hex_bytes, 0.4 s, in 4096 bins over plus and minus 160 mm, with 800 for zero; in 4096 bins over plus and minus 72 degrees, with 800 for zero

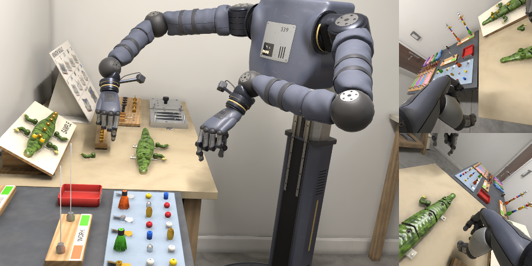R -237 461 1407, 1 100 0, 18 0 -98, 14, tips 15 26 124, 15 68 126, 7 43 74, -10 40 66, -21 39 59. L 69 424 1189, 0 100 0, 81 0 59, 34, tips 15 -13 124, 15 -80 125, 6 -43 74, -10 -41 66, -21 -39 60. Base. Camera 527, 3 29 96, 100 -9 0

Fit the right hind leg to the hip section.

4E99467BE7F77FB74BD97800800800800800800800800800800800800800800800800800800800800800A56800800800800800800800800800800800800800800800800800800
